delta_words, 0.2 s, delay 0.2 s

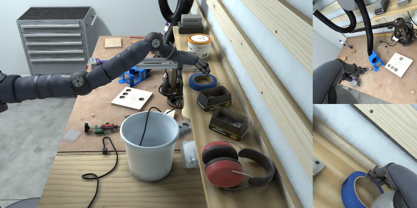R 147 587 1071, 29 96 2, 96 -29 3, 96, tips 15 -12 123, 21 106 124, 4 107 125, -12 107 122, -28 102 104. L -529 310 1309, 0 100 0, -69 0 -72, 96, tips 15 12 123, 21 -106 124, 4 -106 125, -13 -107 122, -28 -104 102. Camera 1044, 0 56 83, 100 0 0

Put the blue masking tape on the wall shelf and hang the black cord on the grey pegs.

R left 43 up 38 near 13 tipaway 0t500501500i500500500m500500500r500500500l500502499 L left 1
